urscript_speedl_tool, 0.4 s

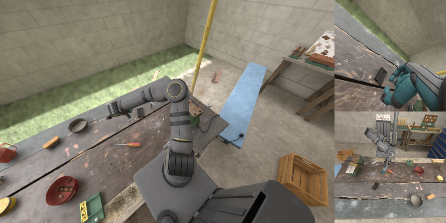R -247 604 454, 15 99 2, -13 0 99, 8, tips 15 24 90, 15 54 91, 6 36 63. Base. Head -38 52. Camera 1559, 0 78 62, 100 0 0

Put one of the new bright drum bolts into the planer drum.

speedl(in_tool([0.208, -0.173, 0.002, -0.09, 0.04, -0.68]), a=5)
rq_move(229)
set_thumb([0.000, 0.000, 0.000])
set_index([0.000, 0.000, 0.000])
set_middle([0.000, 0.000, 0.000])
set_base([0.000, 0.000, 0.000])
set_head([0.00, 0.00])
